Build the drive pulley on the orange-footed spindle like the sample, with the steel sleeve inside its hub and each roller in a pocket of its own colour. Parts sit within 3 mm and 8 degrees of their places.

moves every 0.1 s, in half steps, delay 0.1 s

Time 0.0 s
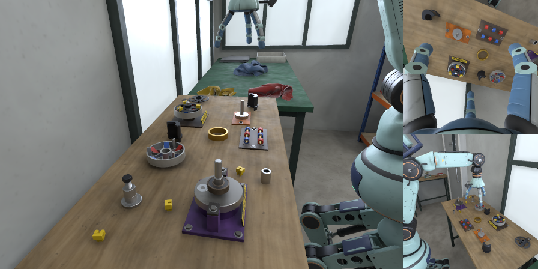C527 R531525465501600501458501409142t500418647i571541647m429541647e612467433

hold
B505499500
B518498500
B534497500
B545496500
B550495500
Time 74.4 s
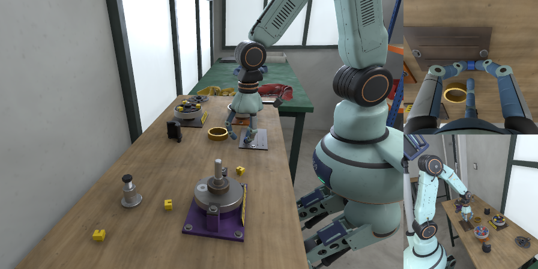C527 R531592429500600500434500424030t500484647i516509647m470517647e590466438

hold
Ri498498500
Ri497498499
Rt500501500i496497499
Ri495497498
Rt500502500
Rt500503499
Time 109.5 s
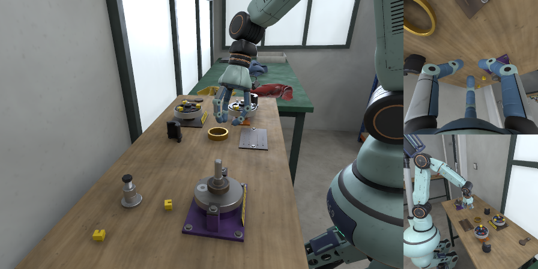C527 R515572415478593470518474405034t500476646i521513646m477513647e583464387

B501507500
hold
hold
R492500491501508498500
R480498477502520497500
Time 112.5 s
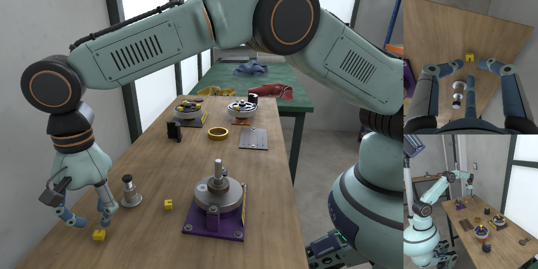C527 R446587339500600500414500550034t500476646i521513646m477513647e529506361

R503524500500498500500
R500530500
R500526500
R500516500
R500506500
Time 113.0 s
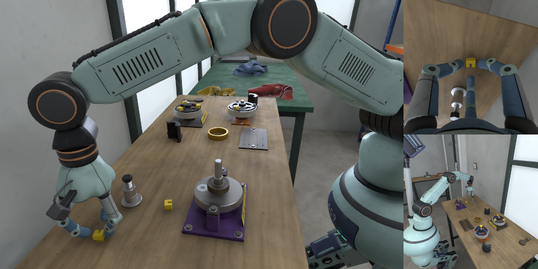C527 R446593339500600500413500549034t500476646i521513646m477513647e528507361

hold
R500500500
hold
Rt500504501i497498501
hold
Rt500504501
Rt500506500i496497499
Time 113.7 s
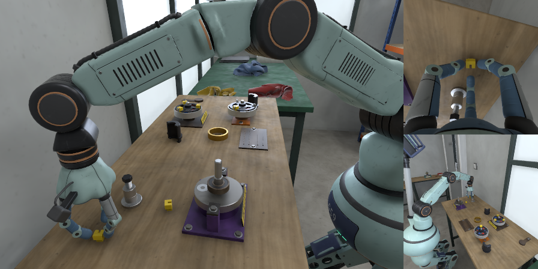C527 R446593339500600500413500549030t500479647i519511647m477513647e528508361

Ri496497499
Ri497498499
Rt500503499i497498499
Rt500504498i496497499
Rt500505498i496496499
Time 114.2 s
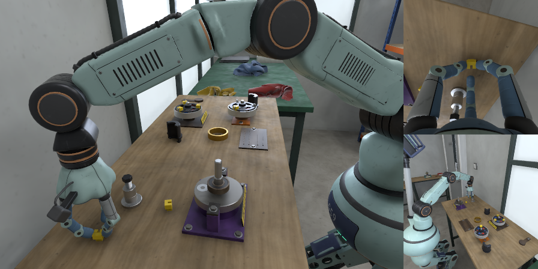C527 R446593339500600500413500549025t500483647i516510647m477513647e528508361

Rt500506497
Ri496494498
Ri495493497
hold
R500498500
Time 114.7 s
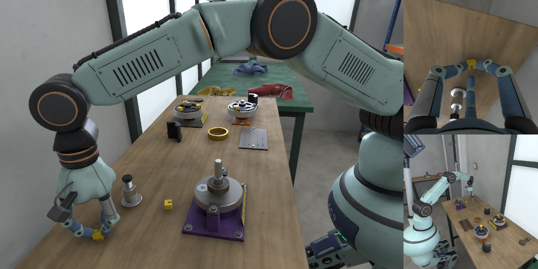C527 R446593339500600500413500549024t500485646i516510648m477513647e528508361

R500488500
R502472501
R504448508
R510426517
R522416541502498501500
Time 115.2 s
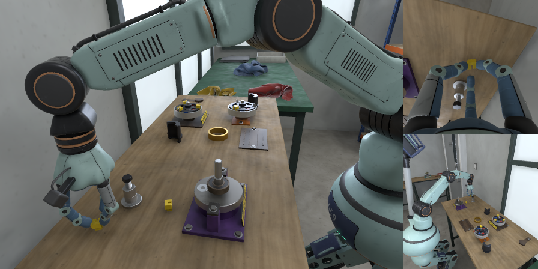C527 R447585340500600500413500549024t500485646i516510648m477513647e529505361

R537416568502496501500
R552432591502496501500
R562452611502496501500
R567474620502494501500
R568492623502494501500
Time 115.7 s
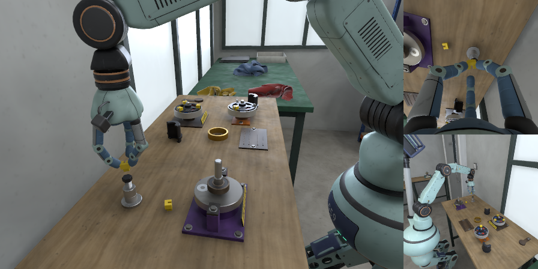C527 R460567363498600501411498546024t500485646i516510648m477513647e543486371

R566500619503496500500
R566502619503496500500
R567500620503494502500
R566500622503494502500
R564500618503496500500
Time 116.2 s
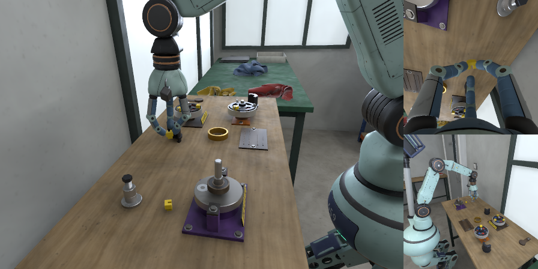C527 R479567396496600501409495541024t500485646i516510648m477513647e560473382

R563500620503496500500
R564500621503494502500
R566502622503494502500
R564500621504494501500
R564500621504494501500
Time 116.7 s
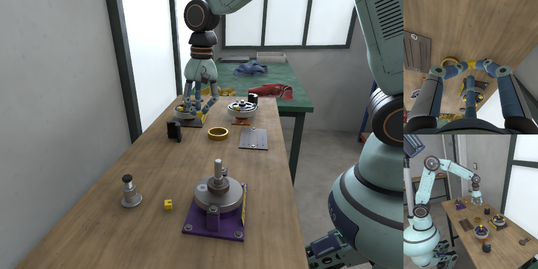C527 R497567429494600502407493536024t500485646i516510648m477513647e570469388

R563502620502496501500
R566502622502496501500
R564500621504494501500
R564500621504494501500
R563504622502496501500
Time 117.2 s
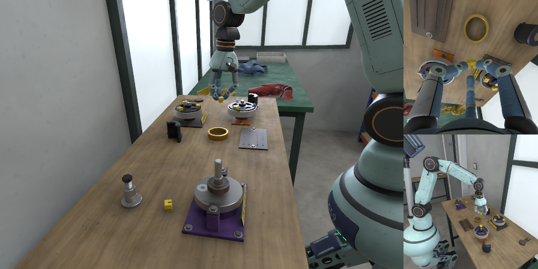C527 R515567462492600503405491531024t500485646i516510648m477513647e572470397

R562510621502496501500
R558524609504496501500
R550538593504496501500
R534536565
R520528540502498501500
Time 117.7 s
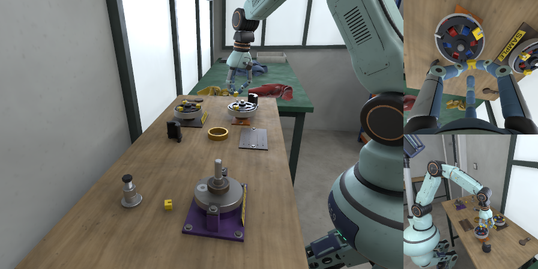C527 R531573490490599504404490528024t500485646i516510648m477513647e571476414

R507514518
R502504504
hold
hold
R501502498499504502500
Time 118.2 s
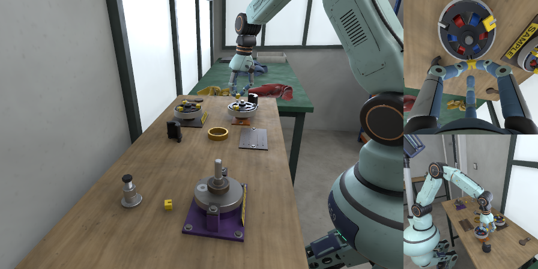C527 R533575494490599504404489527024t500485646i516510648m477513647e571478418

R504504498496506502500
R503506500496504502500
R500508500499502502500
R500510500
R502510501
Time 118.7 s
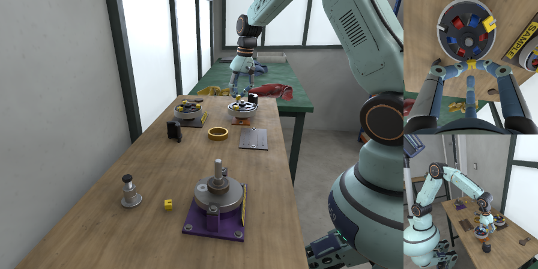C527 R533577494488599503405488530024t500485646i516510648m477513647e571478419

R502508501
R500508500
R500504500
hold
hold
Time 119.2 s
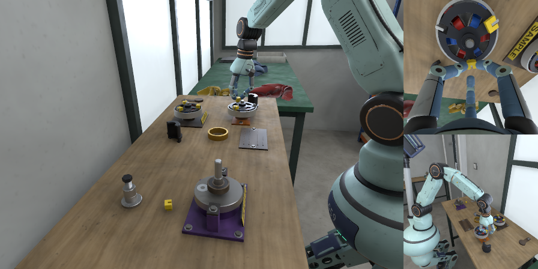C527 R534579494488599503405488530024t500485646i516510648m477513647e571479419

R500500503
R500500503499500502500
R499504502
R500508500
R500508500
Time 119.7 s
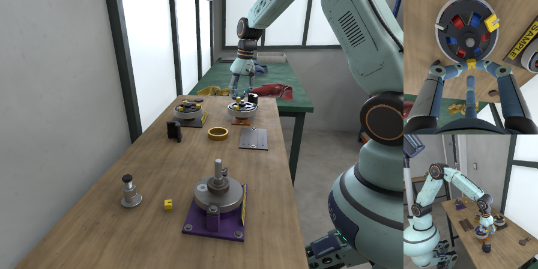C527 R534579494488599502405488530024t500485646i516510648m477513647e571479420

R500508500
R500506500
R500506500
hold
hold
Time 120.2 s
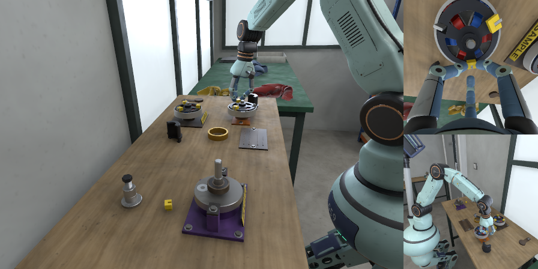C527 R534581494488599502405488530024t500485646i516510648m477513647e571479421

hold
Rt500496499i503502500
hold
Rt500496499
Rt500495499i504502500
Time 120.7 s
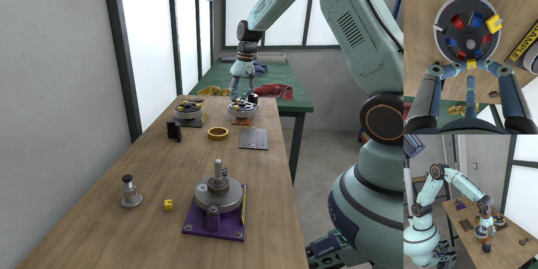C527 R534581494488599502405487530028t500482645i519511648m477513647e571479421

Rt500493501i502501499
hold
Rt500497502
hold
hold
R500486500
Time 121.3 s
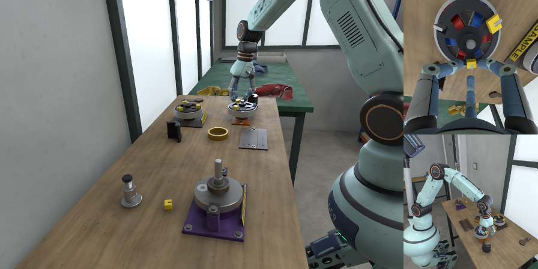C527 R534581494488599502405487530034t500475647i521512647m477513647e571479421

R500472497
R495458486500504500500
R487452470503510500500
R477466440503518500500
R468484413502526497500
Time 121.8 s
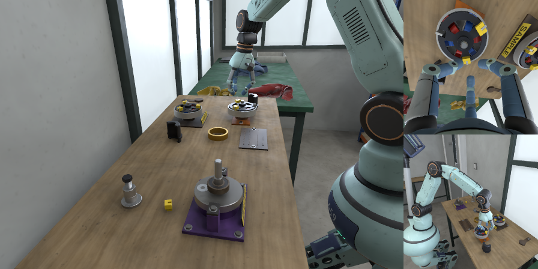C527 R532572490488599504407487535034t500475647i521512647m477513647e572476415

R458496393502534497500
R453498380502540497500
R452500374502540497500
R452500374502540497500
R450500373502542497500
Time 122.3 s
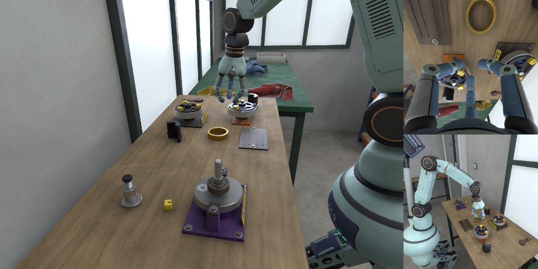C527 R520571459493599511424487563034t500475647i521512647m477513647e574469395

R450500373501542496500
R452500377501540496500
R451502376501540496500
R451500376499542494500
R451500376499542494500
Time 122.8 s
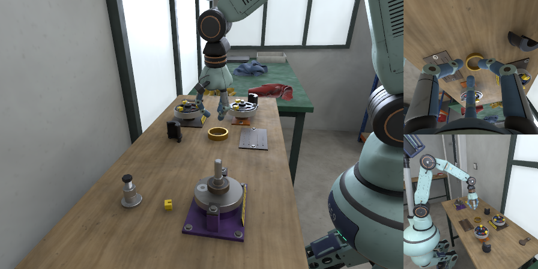C527 R506571425502599516452487587034t500475647i521512647m477513647e575467385

R451502376499540494500
R449502374499540494500
R449502374498542493500
R450508377496542495500
R449524374496542495500
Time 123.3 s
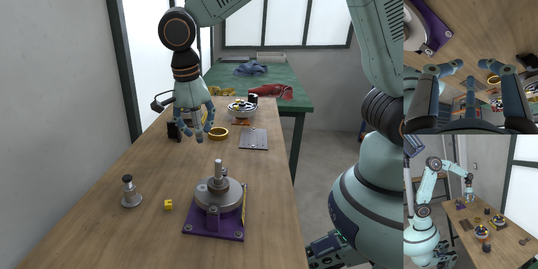C527 R493571390513598514488488599034t500475647i521512647m477513647e565471380

R450540377498540493500
R452556387498538493500
R459564404498532496500
R470552433497524498500
R483532462496514499500
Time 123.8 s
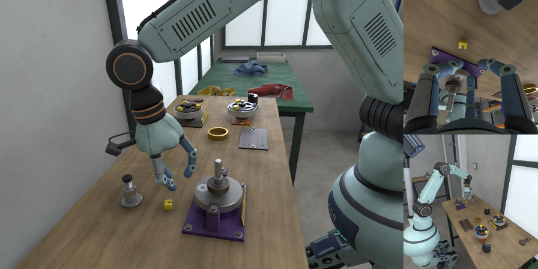C527 R481583361521597508520487597034t500475647i521512647m477513647e546484371

R493514482497506500500
R498504496
hold
hold
R497506500
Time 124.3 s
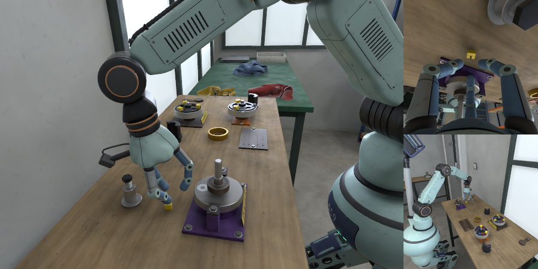C527 R479586357522597506525489596034t500475647i521512647m477513647e543487369

R497514500
R497524500
R499530502
R500526500
R500516500
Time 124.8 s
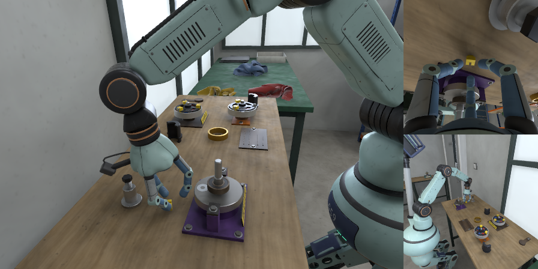C527 R479592357522597506525489596034t500475647i521512647m477513647e541489369

hold
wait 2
Rt500504501i497498501
hold
Rt500505500i497498500
Rt500507499i496497499
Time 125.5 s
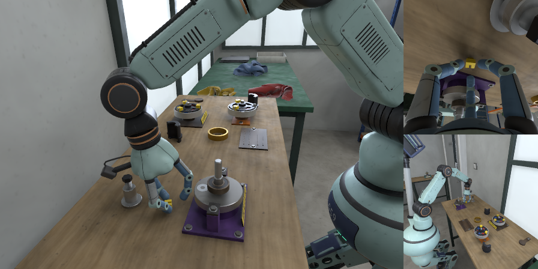C527 R479593357522597506525489596031t500478648i519511648m477513647e540490369

hold
hold
Rt500503499i497498499
Rt500504499i495497499
Rt500505499
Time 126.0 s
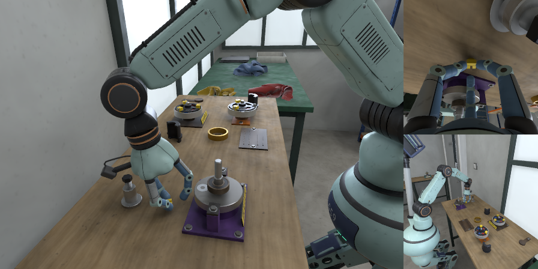C527 R479593357522597506525489596026t500483647i517510647m477513647e540490369

R500502500t500505498i495495498
Rt500505498i495494497
Rt500504498i496492497
R500498500
R502488501
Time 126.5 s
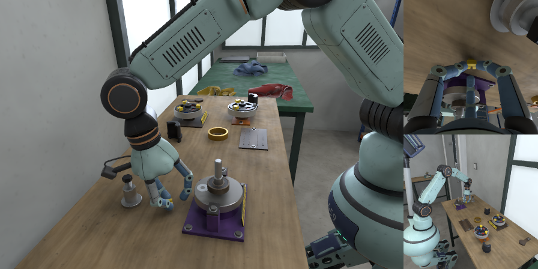C527 R479593357522597506525489596024t500485647i516510647m477513647e540490369

R502472504
R510446520500502500500
R520428537500504500500
R536430562501506498500
R548444583501508498500
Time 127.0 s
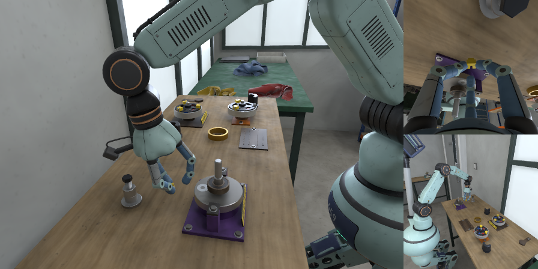C527 R481582362522597505526489596025t500484647i516509647m477513647e546484371

R554464598502510497500
R558484606502510497500
R558498609502510497500
R560500610502510497500
R560500607502510497500
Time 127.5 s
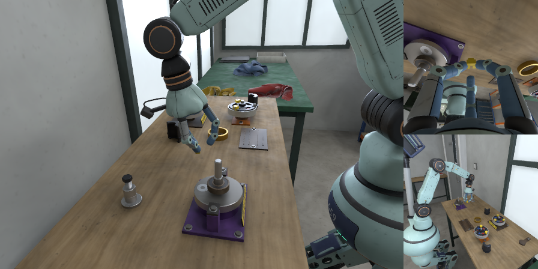C527 R496574388524597504534487593025t500484647i516509647m477513647e559474380

R558500609504512498500
R558502609504512498500
R558502609502510497500
R560502610502510497500
R558500609502510497500
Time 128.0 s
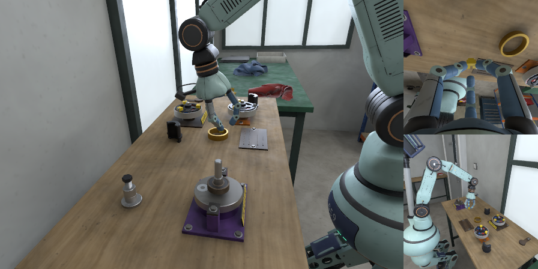C527 R513574417526597503544486589025t500484647i516509647m477513647e567470387

R560500610502510497500
R559500612504510498500
R557502610504510498500
R558502609502510497500
R558500609502510497500
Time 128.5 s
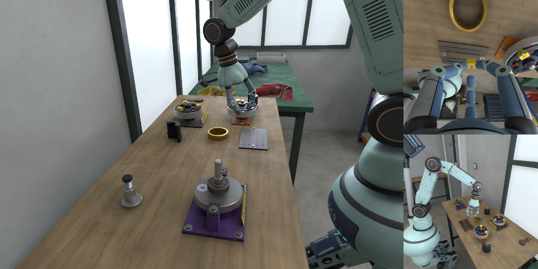C527 R530574447528596501552484584025t500484647i516509647m477513647e569471396

R557500608502510497500
R553502600502510497500
R545502586502508497500
R532504561
R518508536503502500500
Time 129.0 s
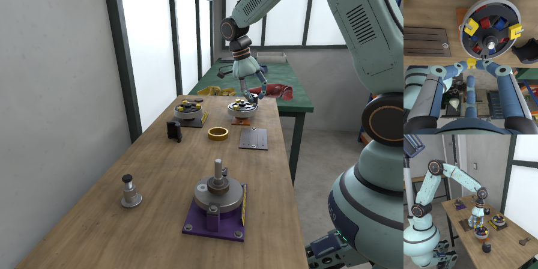C527 R545574474530595498560483578025t500484647i516509647m477513647e569475409

R508506516503502500500
R502502504
hold
hold
R496502502502506497500
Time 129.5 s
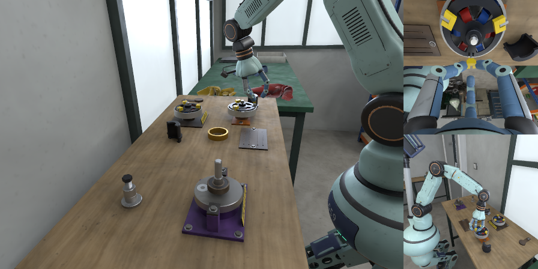C527 R548575479530595499560481577025t500484647i516509647m477513647e568476412

R493504502504512495500
R494506501502510497500
R500508500
R503510500
R503510500
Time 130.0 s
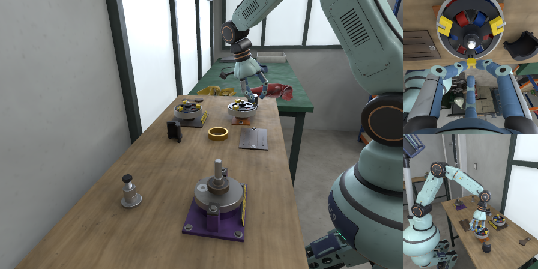C527 R547576479532595499565479573025t500484647i516509647m477513647e567477413

R500508500
R500506500
R500504500
hold
hold
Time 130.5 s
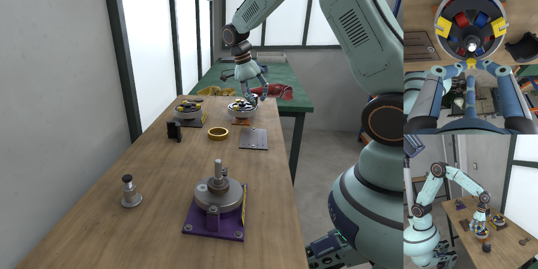C527 R547578479532595499565479573025t500484647i516509647m477513647e567478414

hold
R500500500498500499500
R500504500
R499506502
R500506500
R500506500
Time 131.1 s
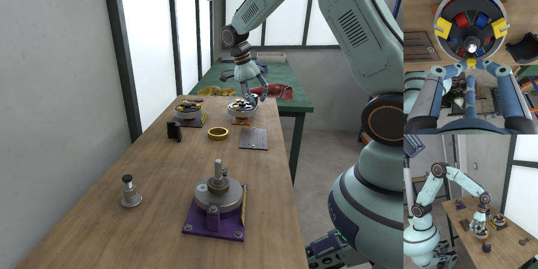C527 R547579479533594498564479573025t500484647i516509647m477513647e566478414

R499506502500496500500
R500506503500492500500
R502504501500494500500
hold
hold
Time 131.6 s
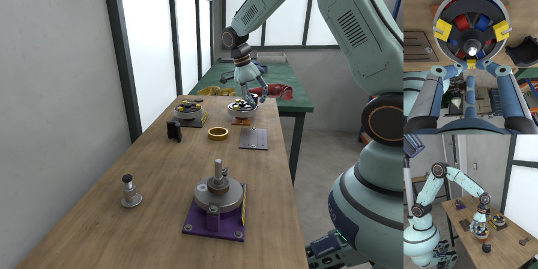C527 R547580479533594500562479576025t500484647i516509647m477513647e566479414

Rt500496499i503502500
hold
Rt500496499
Rt500496499i503502500
Rt500494501
